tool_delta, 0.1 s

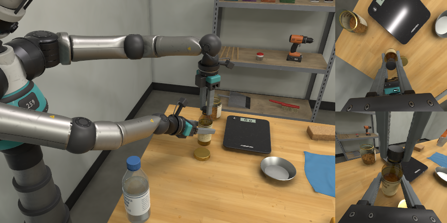R 136 593 845, 74 43 51, 57 -2 -82, 49. L 129 510 841, 0 100 0, 50 -1 -87, 26. Camera 659, 0 53 85, 100 1 0

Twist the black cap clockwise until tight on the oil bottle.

R500499500500500498490 L501501504500500553474
